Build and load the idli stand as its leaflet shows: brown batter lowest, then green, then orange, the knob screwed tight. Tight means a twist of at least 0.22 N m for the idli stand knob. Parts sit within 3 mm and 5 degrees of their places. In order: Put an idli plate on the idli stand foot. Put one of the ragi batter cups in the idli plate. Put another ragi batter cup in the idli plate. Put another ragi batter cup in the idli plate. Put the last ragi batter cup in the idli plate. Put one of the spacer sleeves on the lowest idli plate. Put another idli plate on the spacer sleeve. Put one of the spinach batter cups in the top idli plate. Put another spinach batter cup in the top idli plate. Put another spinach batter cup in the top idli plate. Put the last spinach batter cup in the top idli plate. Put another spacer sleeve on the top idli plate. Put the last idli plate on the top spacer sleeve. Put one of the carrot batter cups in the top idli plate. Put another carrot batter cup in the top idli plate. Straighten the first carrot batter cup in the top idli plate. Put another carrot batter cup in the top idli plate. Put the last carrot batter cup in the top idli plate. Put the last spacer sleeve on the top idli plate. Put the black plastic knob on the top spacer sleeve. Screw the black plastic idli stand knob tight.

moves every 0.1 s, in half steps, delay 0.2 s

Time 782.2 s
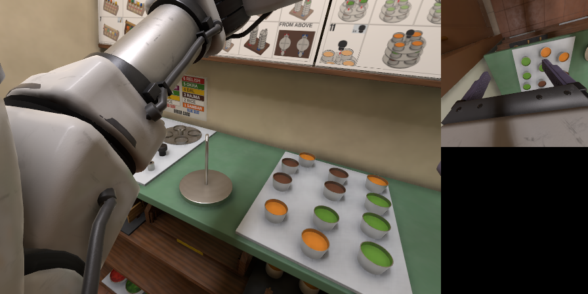C529 R571528286500600500412500547110e497490332

hold
R490510506498494501500
R475524519498486501500
R450530537496474502500
R425530554494460502500
R409528567492452501500
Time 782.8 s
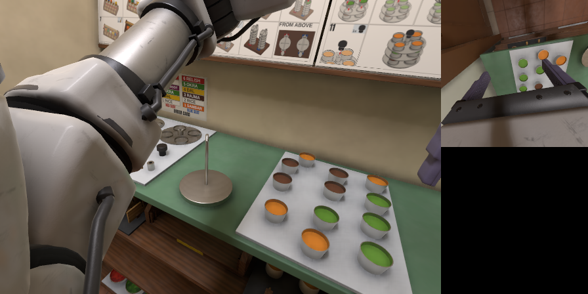C529 R565533290499600499407500537110e490492336

R402526572490448502500
R400522573490446502500
R402522572492446501500
R402522572491448499500e361526477
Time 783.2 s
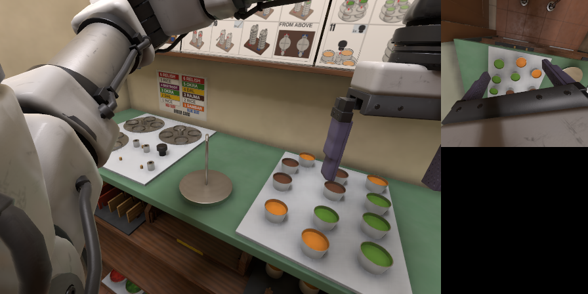C529 R544538305501600492400501499110e461498340

R402520572491448499500
R402520572491446499500
R405522573490446497460
R405522573491448495460
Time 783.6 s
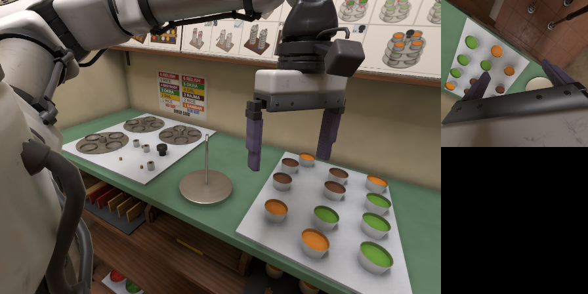C529 R525542319506599487407501464110e438503335

R403520574491448495460
R403520574493448494500
R405522575493448494500
R405522575495446493460e435524431
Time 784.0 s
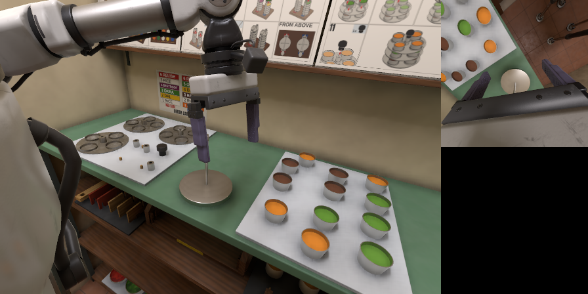C529 R504547335516597484428500430106e413512323

R404522576495446493460
R404522576497448493466
R404522578499448492500
R404522578498446490500
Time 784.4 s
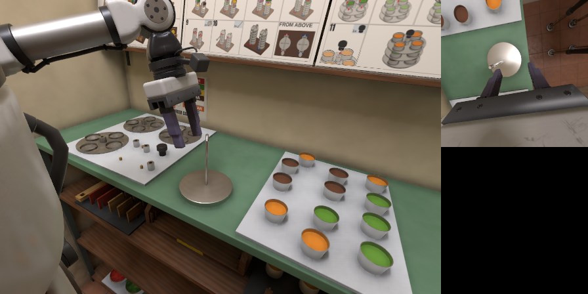C529 R480553354529595490466500406041e396521305

R402524579498446490500
R402524579501446491500
R402524579503446492500
R403526581503446492500
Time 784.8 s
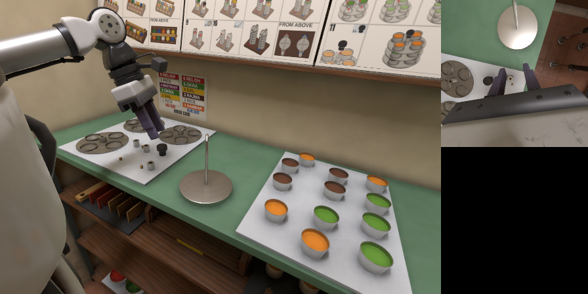C529 R461557369537593500502499400036e391525297

R403526581503446490500
R401526581503446492500
R401528581506446493500
R402528583508446493500
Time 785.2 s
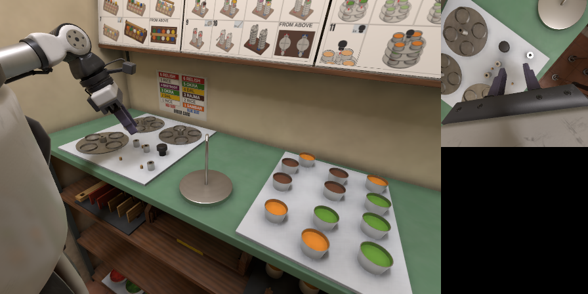C529 R436564388540590519546499411036e389531292

R400530584507446495500
R405532580507448495500
R414532574507450495500
R433532558507460497500
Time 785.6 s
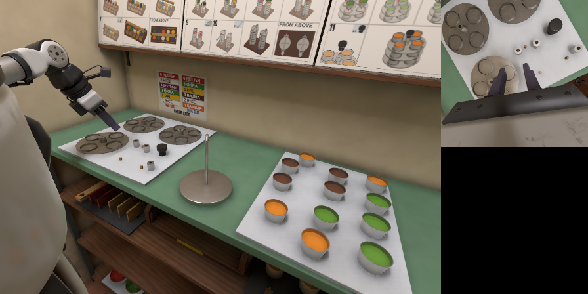C529 R414571405532587538577499436036e390534294

R459530538506476500500
R480520521503488501500
R495508509
hold
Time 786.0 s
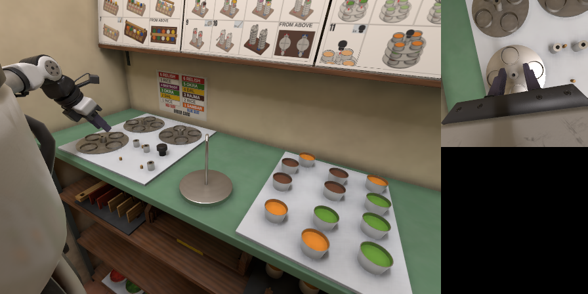C529 R404577413525585546588499453036e391536296

R503500501
hold
hold
R500502500502500499494
R494512496
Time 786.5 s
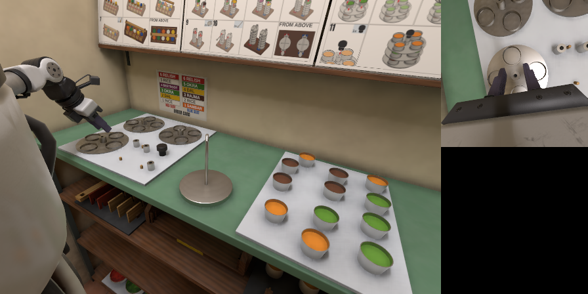C529 R403577414524585547589500454036e391536297

R488524492
R491534495
R497540499
R502530499
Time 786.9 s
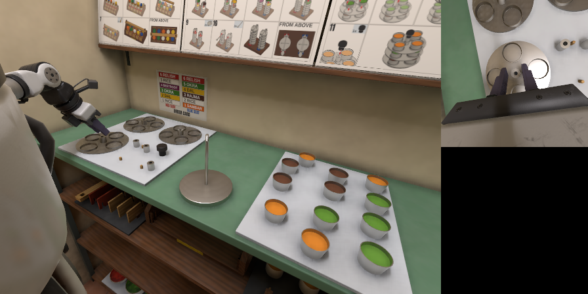C529 R402582413524585547589500454030e391539295

R500514500
hold
hold
R500500500500500500480
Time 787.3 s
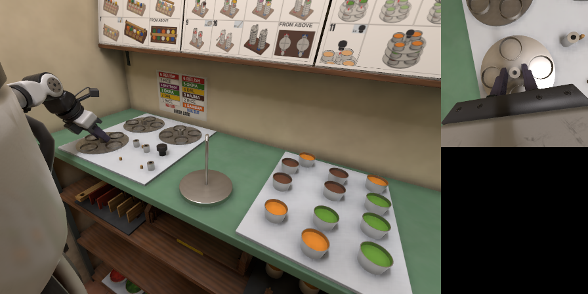C529 R402586413525585547589500454030e391541295

hold
hold
hold
hold
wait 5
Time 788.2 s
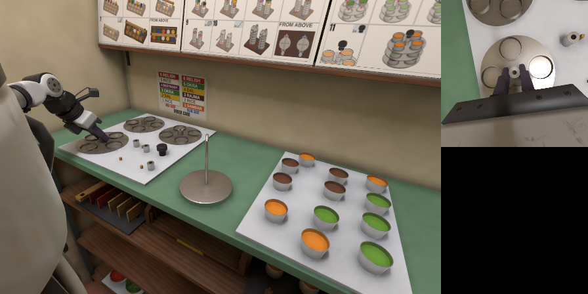C529 R402586413525585547589500454022e391541295

R504480498
R509458496
R526446485
R546446470
R565450458
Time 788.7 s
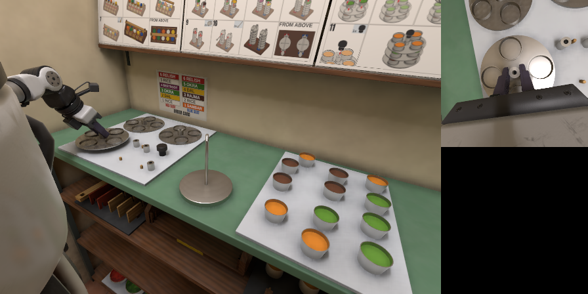C529 R404579411524585547589500454022e390538294

R578452453
R583454449498498501500
R585454448
R585456448
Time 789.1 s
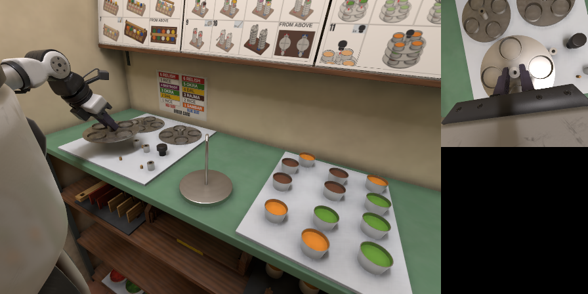C529 R418570403524585548589500455022e387534289

R585458448
R585456450
R585458450
R585458450500498500500
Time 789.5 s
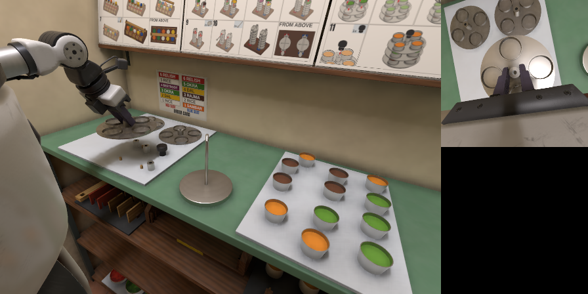C529 R437560392523585547590500456022e385527284

R585458448
R585460448
R580464452499500498500
R565472463
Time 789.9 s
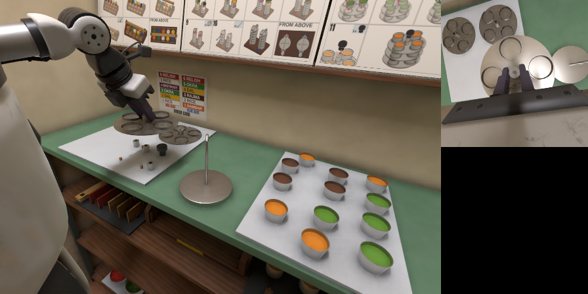C529 R458550380522585548590501457022e387516285

R547480472
R526488485
hold
R502498499
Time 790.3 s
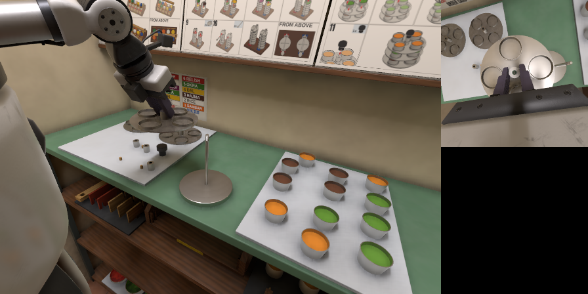C529 R468546374523585548590500457022e388512287

hold
hold
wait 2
R520500490500504500500
R540500477500510500500
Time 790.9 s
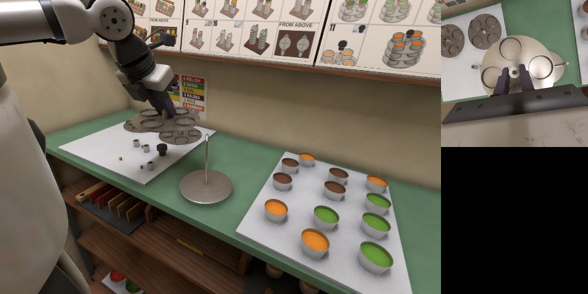C529 R469546373523585547590500457022e388511287

R560502467502516499500
R571502462502520499500
R575502461500520500500
R573502462500518500500
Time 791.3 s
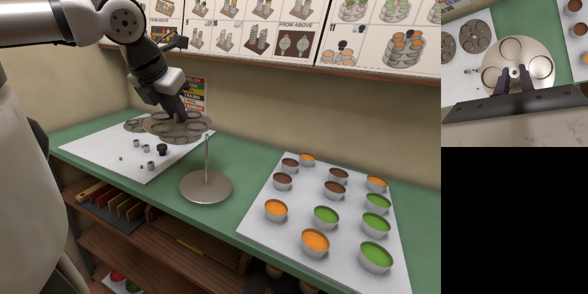C529 R481546367528585545585500447022e390511291

R558502468500516500500
R540502477500512500500
R523500488
R509500496499502498500
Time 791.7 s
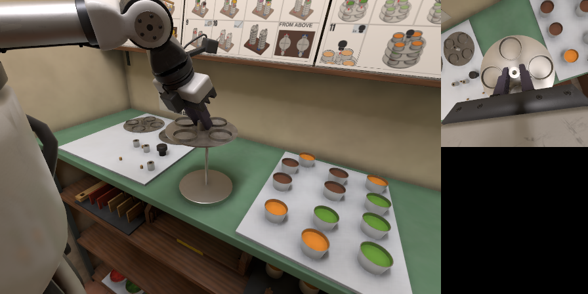C529 R493547361532585542579500438022e393509297

hold
R498498501500500500500
R500498500
hold
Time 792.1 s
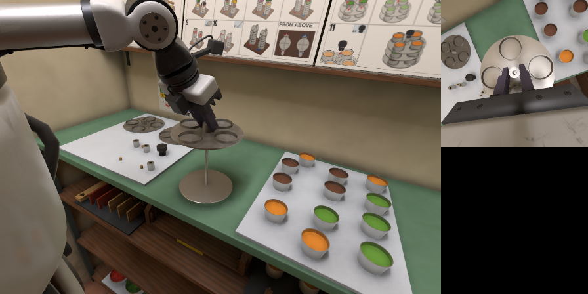C529 R495547360534585541578500437022e394510298

hold
hold
R498502501
R498506501
R501508502
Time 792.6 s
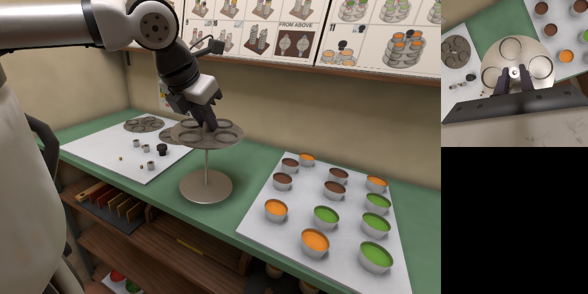C529 R495547360534585541578500437022e394509299

R501508502
R500506500
R499508498
R499508498
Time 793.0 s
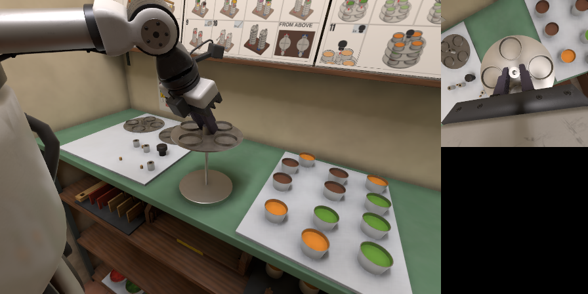C529 R495549360533585541578500437022e394510299

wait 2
R500498500
hold
R500508500
R500526500
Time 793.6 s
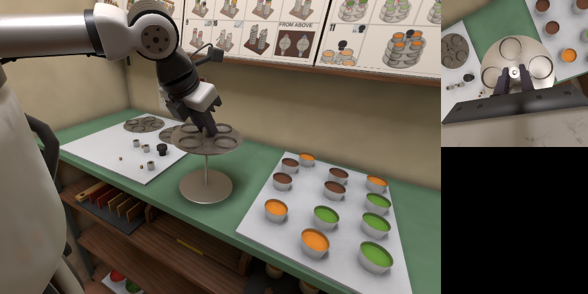C529 R495550360534585541578500437022e394511299

R500542500
R500550500
R500554500
R502554499
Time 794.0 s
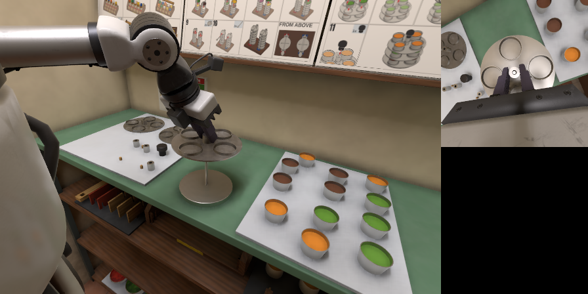C529 R495557360533585541578500437022e393515299

R501554497
R501554497
R500556500
R500556500
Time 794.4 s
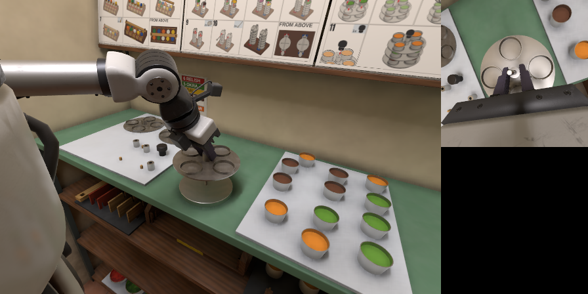C529 R495569360533585541578500437022e393521300

R500550500
R502542499
R502532499
R502518499
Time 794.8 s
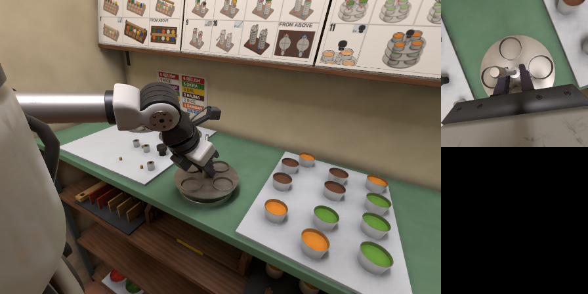C529 R495580360533585541578500437022e393526300

R502508499
hold
hold
R500500500500500500500
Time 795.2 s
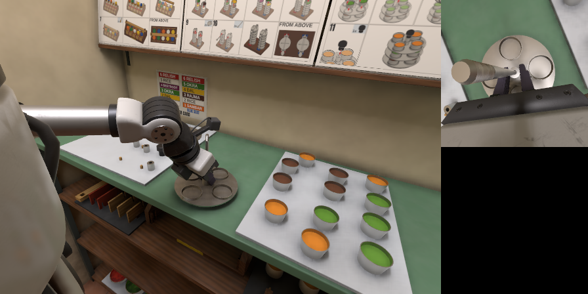C529 R495585360533585541578500437022e393529300

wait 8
R500500500500500500510
R500500500500500500509
hold
hold
hold
hold
hold
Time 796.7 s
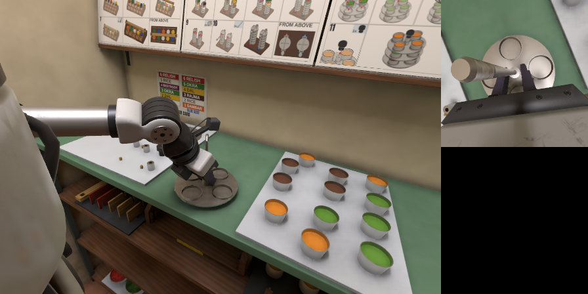C529 R495585360534585541578500437031e393529300

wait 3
R490482487
R482462473500502500500
R484452461500508500500
R499454455500516500500
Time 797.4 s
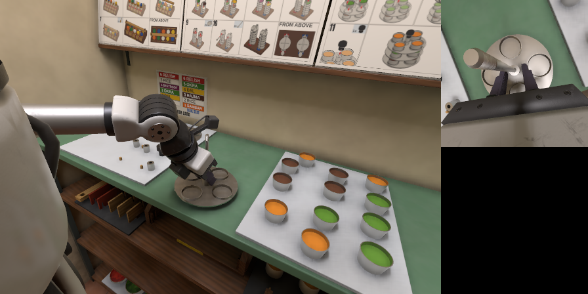C529 R494582358534585541578500437031e392528299

R528458458500524500500
R559462465498528501500
R588468482498524501500
R606474496500520500536
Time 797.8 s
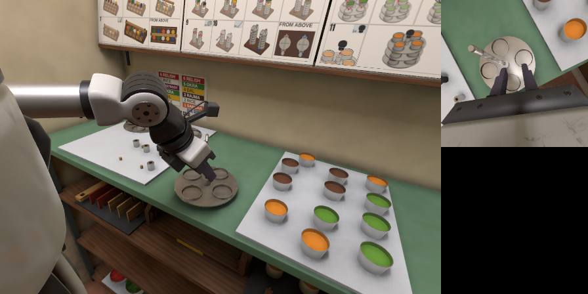C529 R497572349539585536568500427031e389522293

R614482510500518500500
R615488518500514500500
R616494524500512500500
R613498529500512500500
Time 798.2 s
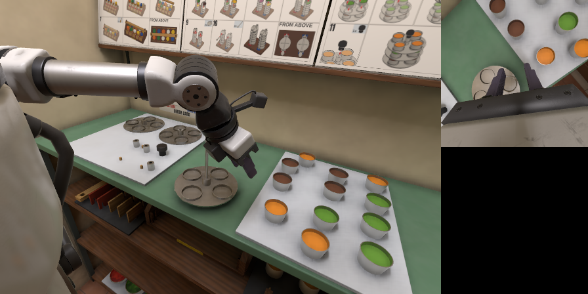C529 R523567350544585529556500417055e408516319

R612502532499512498500
R612504532501512497500
R611508535502510499500
R610508537502510499500
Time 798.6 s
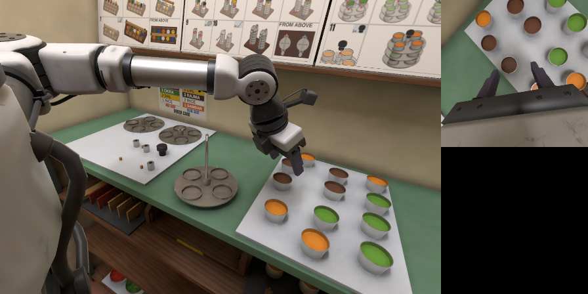C529 R548567356546585525548500412067e431516335

R610510537499510498500
R608514536499510498500
R600518533502508499500
R586522530502506499500
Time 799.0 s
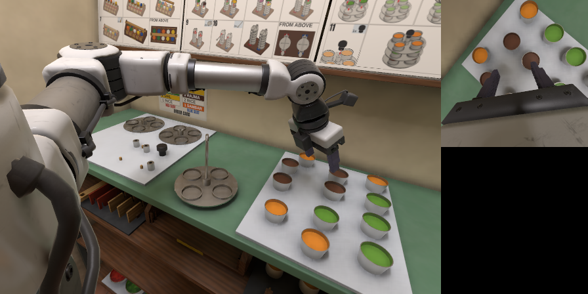C529 R569569363548585521541499409067e449518342

R559526523502504499500
R532526515502502499500
R512518508
hold
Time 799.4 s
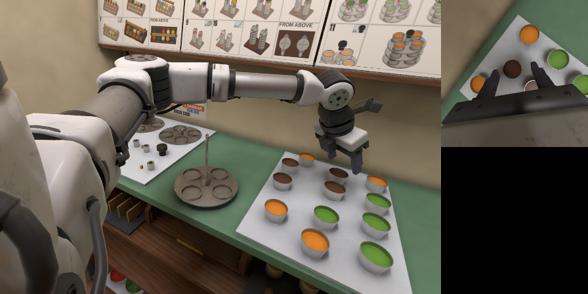C529 R586574369549585519537500407067e468523345

hold
hold
hold
R499510509
R500522515
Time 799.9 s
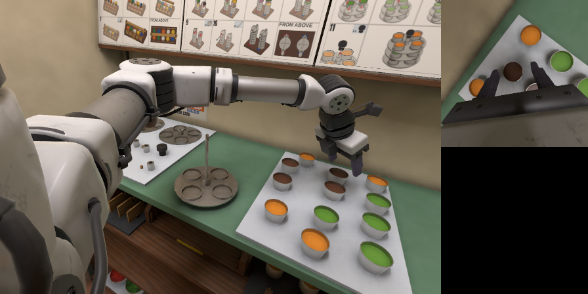C529 R587575369549585520537500407067e469523345

R500534511
R500538504
R498528501
R500514500
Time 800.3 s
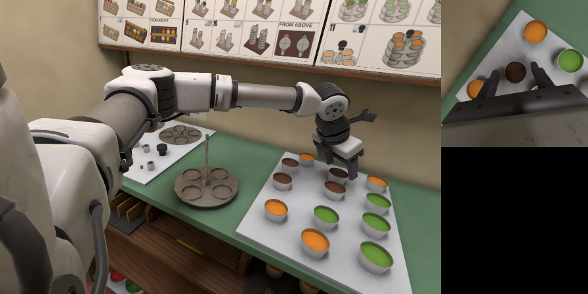C529 R587581371549585520537500407067e469527346

hold
hold
R500500500500502500474
hold
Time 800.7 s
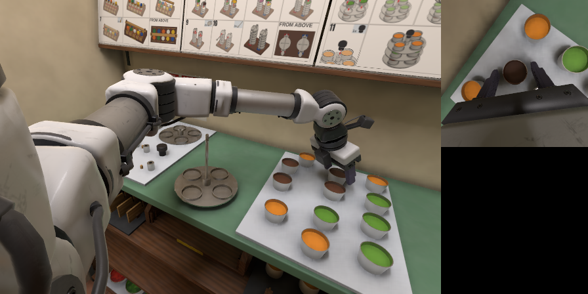C529 R587583371549585520537500407067e469528346

hold
hold
hold
hold
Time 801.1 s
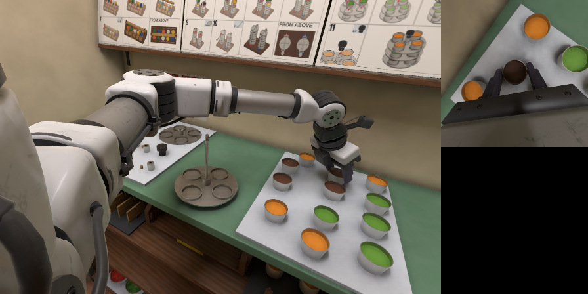C529 R587583371549585519536500407049e469528346

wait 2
R496478500
R487458501500504500500
R460456501500516500500
R430468503500528500500
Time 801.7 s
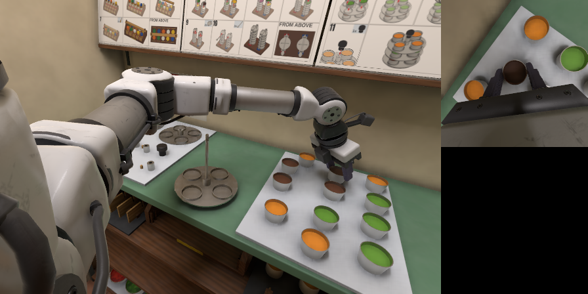C529 R585579371550585519535500406049e468525345

R406474504500536500500
R396478504500540500500
R391480503500542500500
R389484502498544501500
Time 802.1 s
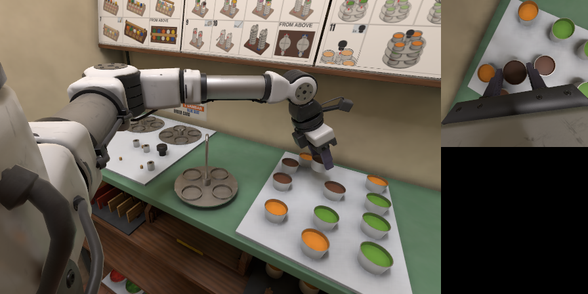C529 R570573372552585509515501401049e455526344

R389484502498544501500
R387486503500544500500
R386486501500544500500
R386490501498544501500
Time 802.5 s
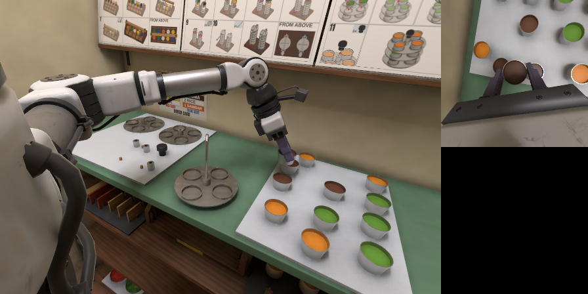C529 R546569372552585491483501401049e436530339

R385494499498544501500
R386502497500542500500
R394518489501538502500
R410532485501532502500
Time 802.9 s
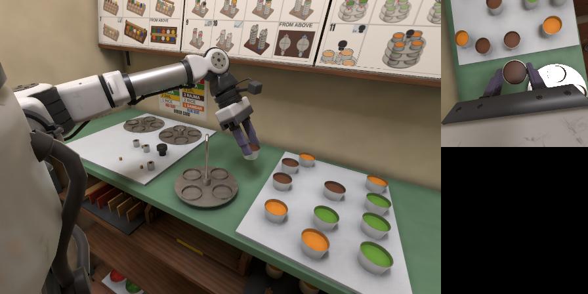C529 R521567372547585475452501412049e425534333

R440542486498522501500
R468542491498510501500
R488528496
hold
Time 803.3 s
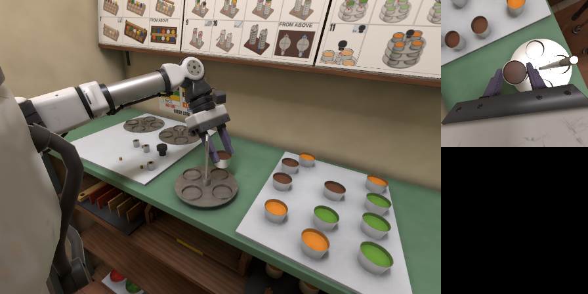C529 R504575369541584466436500423049e416539327

hold
hold
R500500500500502500500
hold
hold
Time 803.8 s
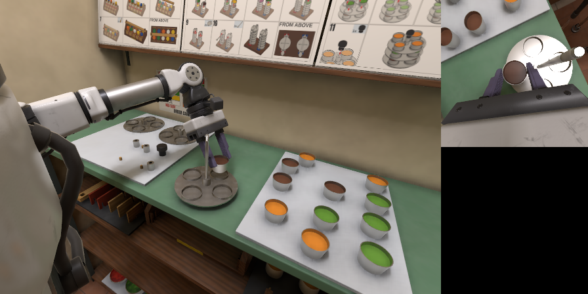C529 R503577369541585466436500423049e416540326

R499514498
R499528498
R501524497
R500510500
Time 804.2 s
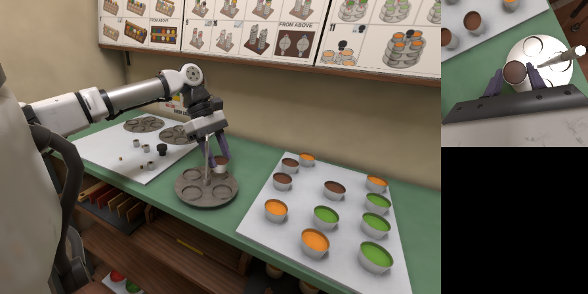C529 R503579368540585465435500424049e416542326

R500502500
hold
hold
R500500500500500500510
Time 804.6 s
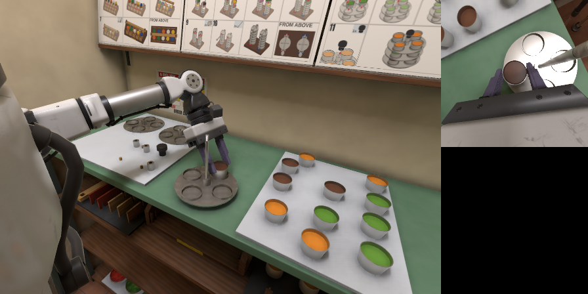C529 R503581368540585465435500424049e416542326

R500500500500500500509
hold
hold
hold
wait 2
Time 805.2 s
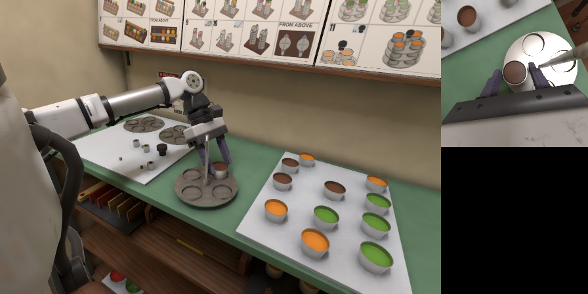C529 R503581368540585465435500424058e416542326

hold
R500478500
R505456502500498500500
R524450512500494500500
R550456521500488500508
R577470525500478500500
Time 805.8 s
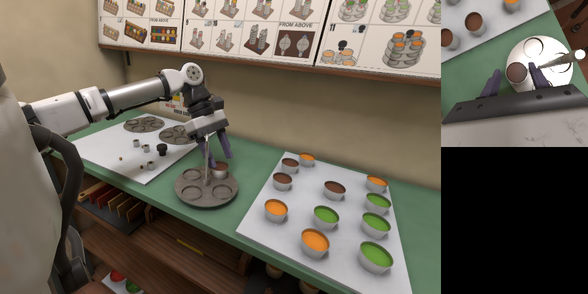C529 R506574369541585466437500423058e418538327

R594482524500470500500
R603492520500468500500
R606498517500466500500
R606504515500464500500
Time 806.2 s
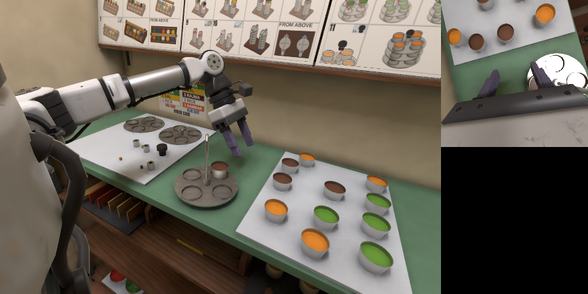C529 R525569375547585475453500412066e428534334

R605508513500466500500
R599512514501468497500
R585516513501472497500
R558522509502482499500
